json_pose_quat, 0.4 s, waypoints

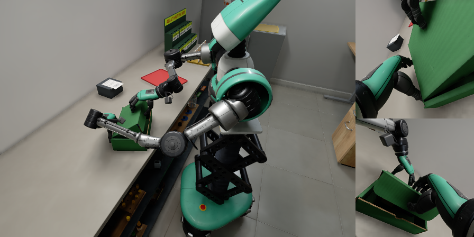R 454 59 994, 36 0 -93, 93 4 36, 44, tips 15 18 124, 21 77 126, 4 77 125, -13 77 121, -28 79 109. L 583 106 906, 1 -13 -99, -4 99 -13, 96, tips 15 12 123, 21 -102 125, 4 -106 126, -13 -107 122, -28 -104 102. Base. Camera 261 836 1594, 1 -77 -63, -100 -3 3
{"right": {"position": [0.454, 0.059, 0.994], "rotation": [0.130, 0.681, 0.710, 0.126], "gripper": 0.044, "thumb": [0.015, 0.018, 0.124], "index": [0.021, 0.077, 0.126], "middle": [0.004, 0.077, 0.125], "ring": [-0.013, 0.077, 0.121], "little": [-0.028, 0.079, 0.109]}, "left": {"position": [0.583, 0.106, 0.906], "rotation": [0.003, -0.020, 0.998, -0.066], "gripper": 0.096, "thumb": [0.015, 0.012, 0.123], "index": [0.021, -0.102, 0.125], "middle": [0.004, -0.106, 0.126], "ring": [-0.013, -0.107, 0.122], "little": [-0.028, -0.104, 0.102]}, "base": [0.000, 0.000, 0.000]}

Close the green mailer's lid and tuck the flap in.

{"right": {"position": [0.451, 0.059, 0.977], "rotation": [0.156, 0.677, 0.703, 0.149], "gripper": 0.041, "thumb": [0.016, 0.021, 0.125], "little": [-0.027, 0.079, 0.109]}, "left": {"position": [0.583, 0.107, 0.905], "rotation": [0.003, -0.016, 0.998, -0.066], "index": [0.023, -0.098, 0.126], "middle": [0.004, -0.106, 0.125], "little": [-0.028, -0.104, 0.103]}}
